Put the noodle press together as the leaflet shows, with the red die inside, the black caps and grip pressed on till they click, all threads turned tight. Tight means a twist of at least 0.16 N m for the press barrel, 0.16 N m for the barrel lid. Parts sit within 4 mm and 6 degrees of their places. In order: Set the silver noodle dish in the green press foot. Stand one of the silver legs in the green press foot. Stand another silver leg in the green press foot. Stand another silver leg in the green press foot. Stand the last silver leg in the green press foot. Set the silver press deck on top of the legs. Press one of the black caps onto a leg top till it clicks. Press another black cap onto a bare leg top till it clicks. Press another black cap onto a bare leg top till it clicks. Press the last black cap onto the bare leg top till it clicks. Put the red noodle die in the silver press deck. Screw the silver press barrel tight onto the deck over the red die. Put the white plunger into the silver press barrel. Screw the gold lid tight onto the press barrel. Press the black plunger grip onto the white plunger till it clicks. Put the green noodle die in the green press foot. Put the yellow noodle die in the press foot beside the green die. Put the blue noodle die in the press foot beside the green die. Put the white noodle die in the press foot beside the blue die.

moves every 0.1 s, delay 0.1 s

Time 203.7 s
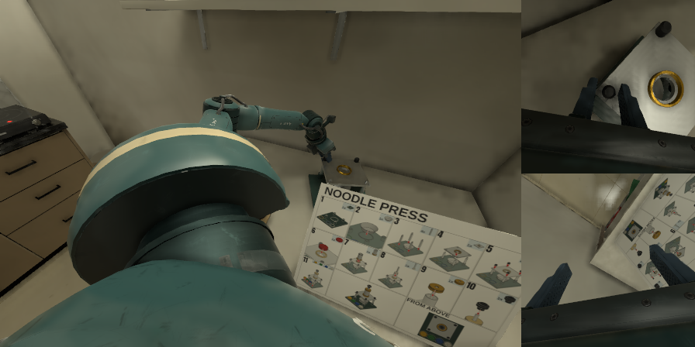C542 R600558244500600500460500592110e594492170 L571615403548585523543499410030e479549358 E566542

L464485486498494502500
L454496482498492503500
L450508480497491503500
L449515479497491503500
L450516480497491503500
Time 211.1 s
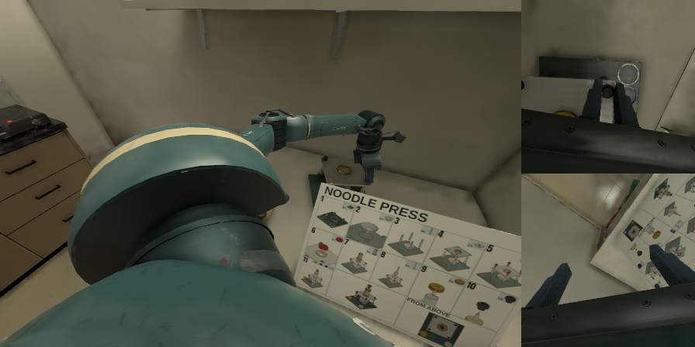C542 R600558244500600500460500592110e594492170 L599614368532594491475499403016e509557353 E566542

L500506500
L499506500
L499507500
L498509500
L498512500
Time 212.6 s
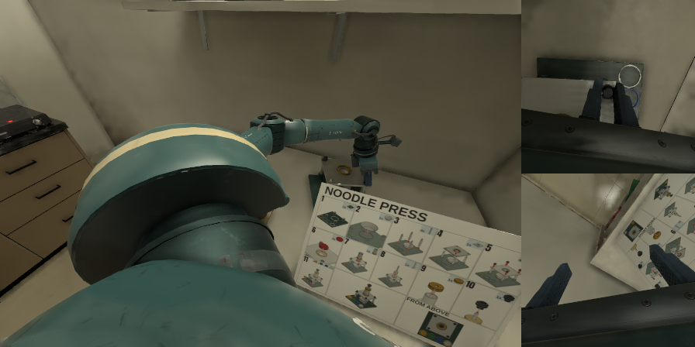C542 R600558244500600500460500592110e595492171 L600616369535593491475500403016e509559354 E566542

hold
hold
hold
hold
L499502500500500502514
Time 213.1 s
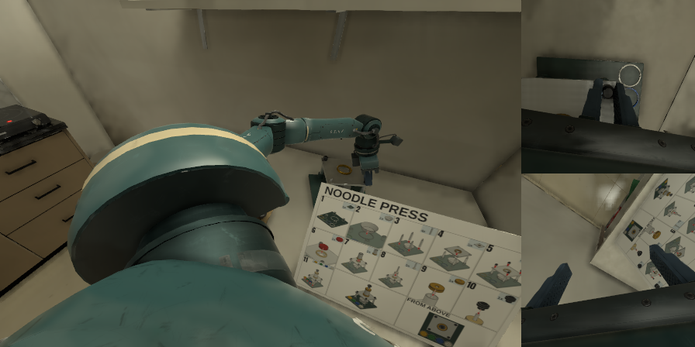C542 R600558244500600500460500592110e594492170 L599616368534594491475499403016e509558353 E566542

hold
L499503500
hold
hold
hold
L499492501
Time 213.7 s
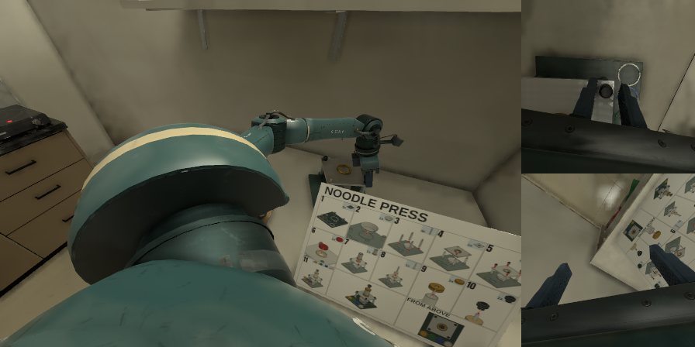C542 R600558244500600500460500592110e594492170 L599616368533594491475499403030e509558353 E566542

L497481501
L488471498
L476470495500499500500
L463481494500495500500
L454495493499492500500
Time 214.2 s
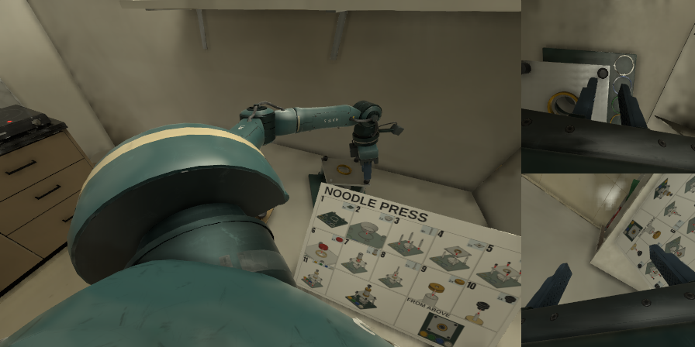C542 R600558244500600500460500592110e594492170 L592605367533594492477499403030e502554356 E566542

L450506492499492501500
L451511491500493501500
L451513491500494500500
L451513491499494500500
L451513491499493501500
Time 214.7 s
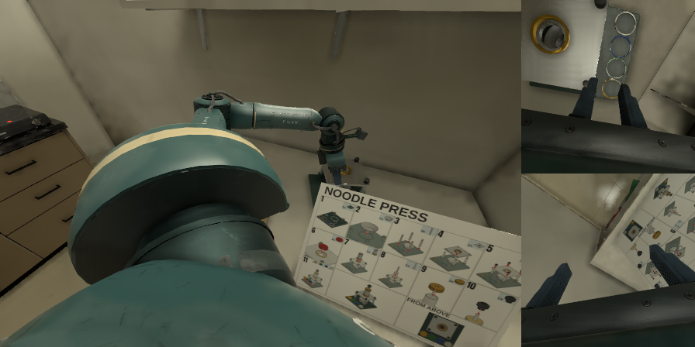C542 R600558244499600500460500592110e594492170 L565609362533594496491499400030e475548358 E566542

L451513492499493501500
L451513492500494500500
L451513492500494500500
L451513492500493501500
L451512492499493501500
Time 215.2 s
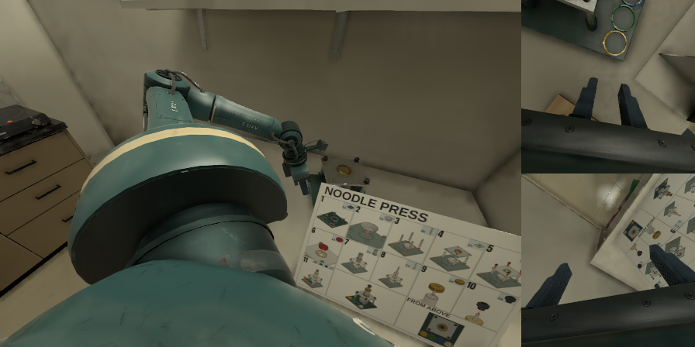C542 R600558244500600500460500592110e594492170 L539615358533594500503499400030e454534352 E566542

L451512492499494500500e474474481
L451513492500494500500
L451513492500493500500
L450513491500493501500
L451514492500493501500
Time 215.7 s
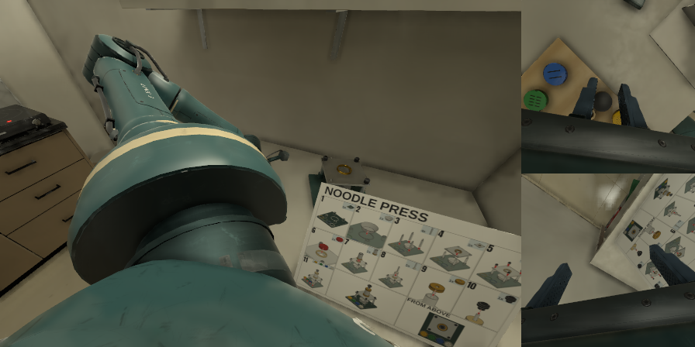C542 R600558244500600500460500592110e594492170 L512622353533594504516498401030e441519342 E566542

L453516492500493501500
L460518493500494500500
L469519495499496500500
L481518497
L490515499
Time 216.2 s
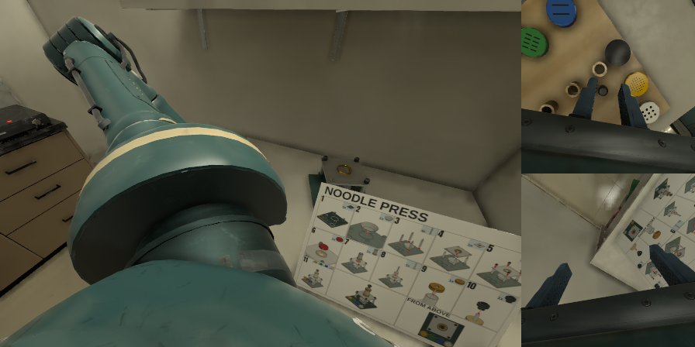C542 R600558244500600500460500592110e594492170 L491631350532595507526498404030e436514336 E566542

L497509499
hold
hold
hold
hold
L500508501501500500500
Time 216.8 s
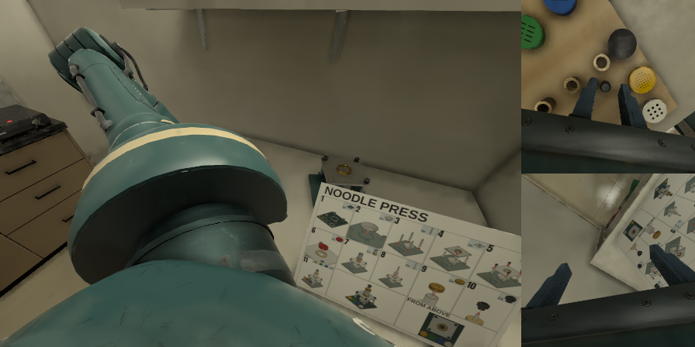C542 R600558244500600500460500592110e594492170 L489634349532595506526498404030e435517336 E566542

L501515501501499499500
L501517501501499499500
L500513501501500499500
L500507500
hold
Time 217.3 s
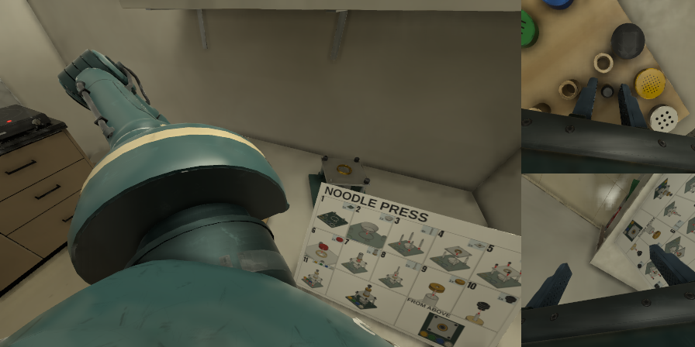C542 R600558244500600500460500592110e594492170 L490641349533594508527499404030e433524337 E566542

hold
L500500500500500500470
hold
hold
hold
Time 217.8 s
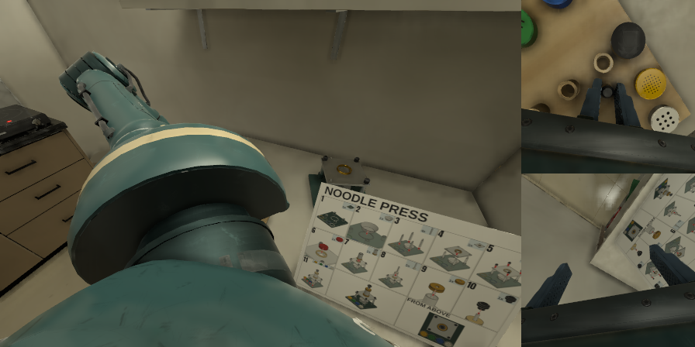C542 R600558244500600500460500592110e594492170 L490641349533594508527499404017e433525337 E566542

hold
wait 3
L501490500
L503478501
L512469503
L524465506500499500500
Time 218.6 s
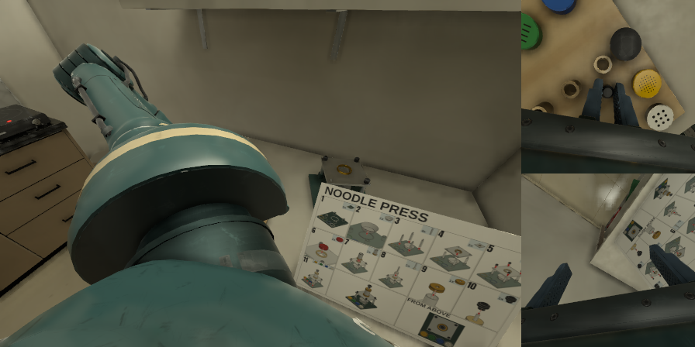C542 R600558244500600500460500592110e594492170 L490636350533594508527499404016e434520336 E566542

L535468509500498500500
L542475512500497500500
L547481513500496500500
L549485514500496500500
L549486514500497499500
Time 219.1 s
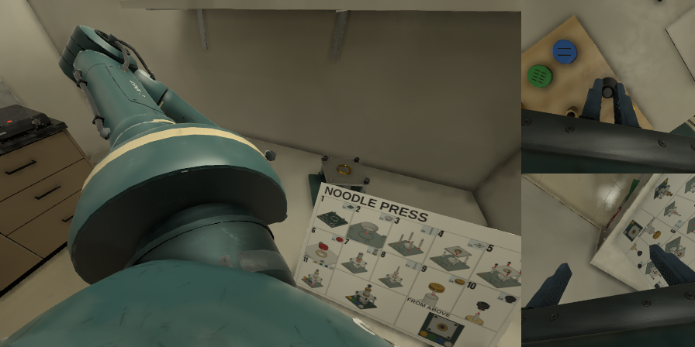C542 R600558244500600500460500592110e594492170 L509621355532594509531499405016e438518339 E566542

L549486514500497499500
L549486514500497500500
L549487514501497500500
L549487514501496500500
L549486514500496500500
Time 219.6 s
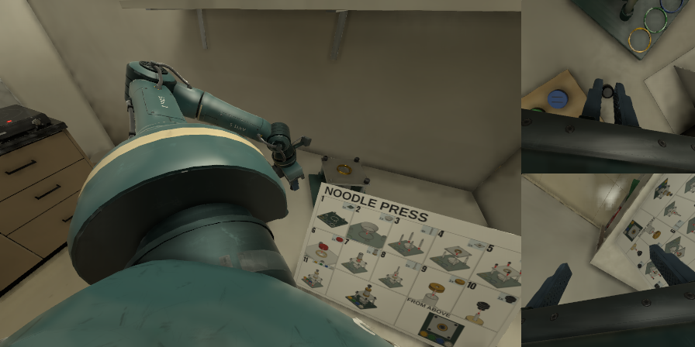C542 R600558244500600500460500592110e594492170 L536614362531594511536499407016e450531350 E566542

L549487513500497499500
L547489513500497499500
L543492512501497500500e538518509
L536497510501497500500
L525503507
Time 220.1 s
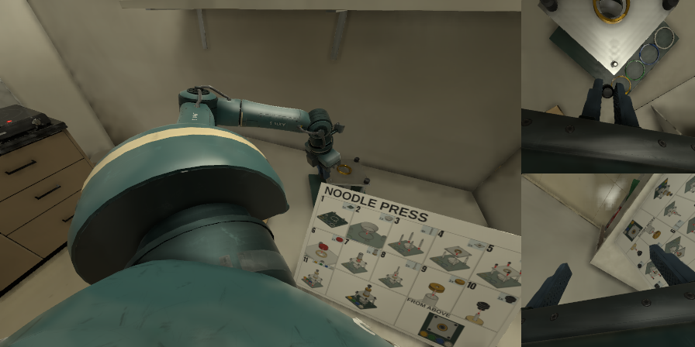C542 R600558244500600500460500592110e594492170 L561608369531594513542499409016e470545357 E566542

L514508504
L506506503
hold
L500500500
hold
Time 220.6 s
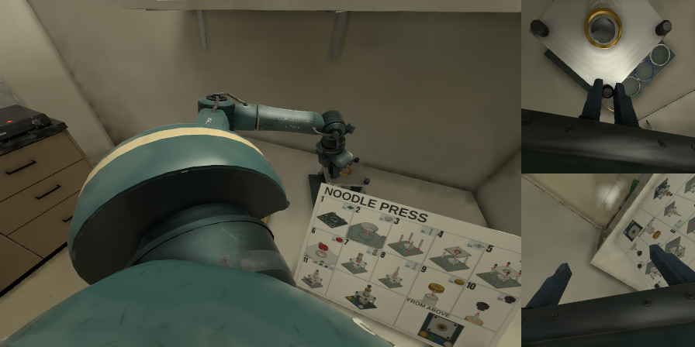C542 R600558244500600500460500592110e594492170 L569610372531594514543499410016e477549358 E566542

hold
L499502499
L499504499
L499506500
L500506500
L500506500
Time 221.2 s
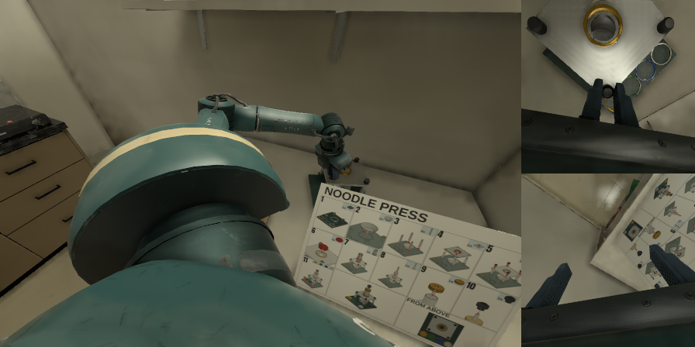C542 R600558244500600500460500592110e594492170 L568612372531594514543499410016e477549358 E566542

L500506500
L500506500
L500506499
L499506499
L499507499
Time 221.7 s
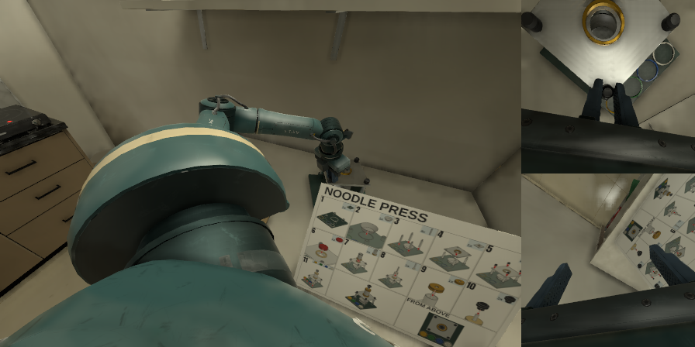C542 R600558244500600500460500592110e594492170 L569615371531594514543499410016e478550358 E566542

L498509500
L498511499
L497514499
L497516499
L496518499
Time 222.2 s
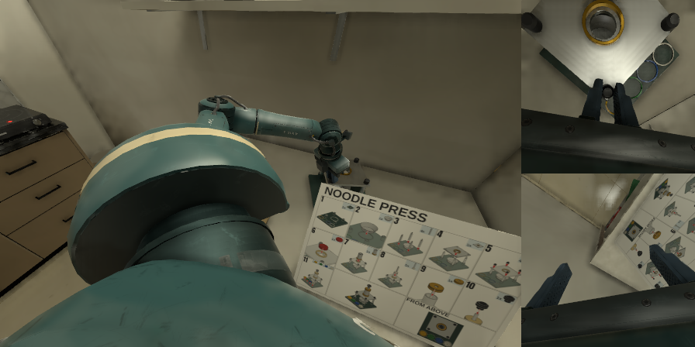C542 R600558244500600500460500592110e595492170 L569615372533593515543500410016e477550358 E566542

L496520499
L495522499
L496522498498500503500
L495523498
L495524498
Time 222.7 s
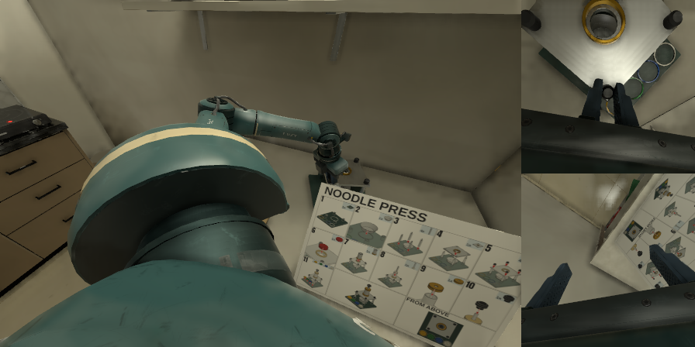C542 R600558244500600500460500592110e595492171 L569617372533593516543500410016e477550358 E566542

L501502502500500500500
hold
hold
hold
hold
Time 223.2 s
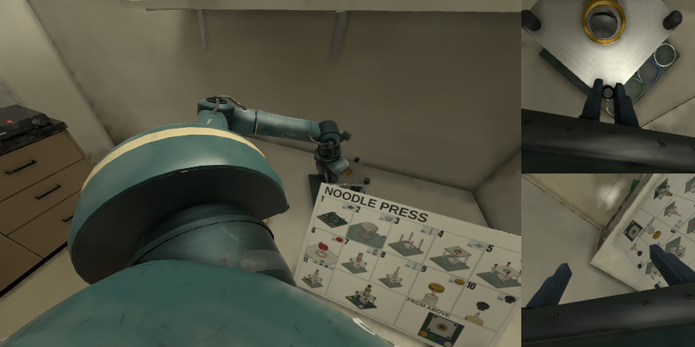C542 R600558244500600500460500592110e595492170 L569616372534593516543500410016e477550358 E566542

hold
L500501501
hold
hold
hold
L500500500
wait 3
L500500500500500500514
hold
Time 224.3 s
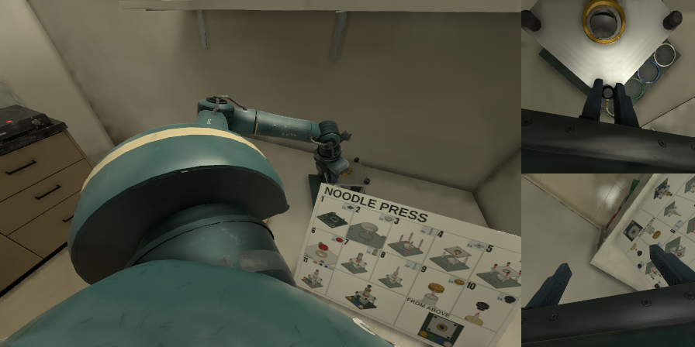C542 R600558244500600500460500592110e594492170 L568616372534593516543500410016e476550358 E566542

hold
hold
hold
hold
L500490501
L497479501
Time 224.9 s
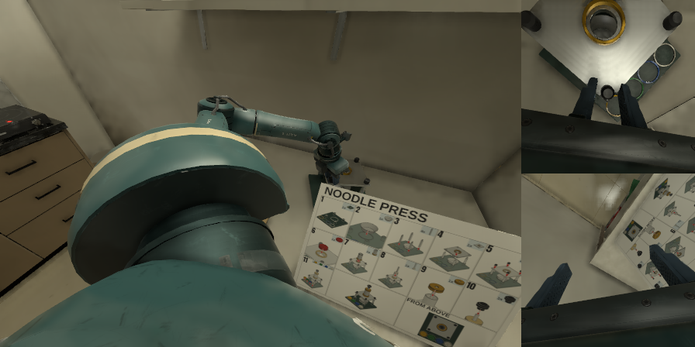C542 R600558244500600500460500592110e594492170 L568616371533593516543500410030e476550357 E566542

L484472500500501500500
L468473498499503500527
L456481498500506499500
L449493497500508499500
L446501497500508499500
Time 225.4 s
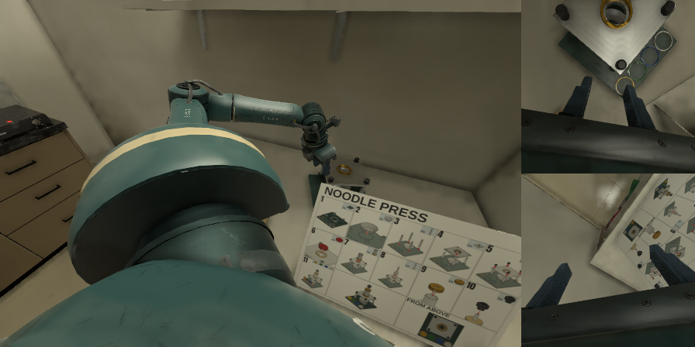C542 R600558244500600500460500592110e594492170 L554604371535592514538500407049e463541356 E566542

L446503497500507498500
L446504497499507499500
L446504497499507499500e464474472
L446505497500507499500
L446505497500507499500
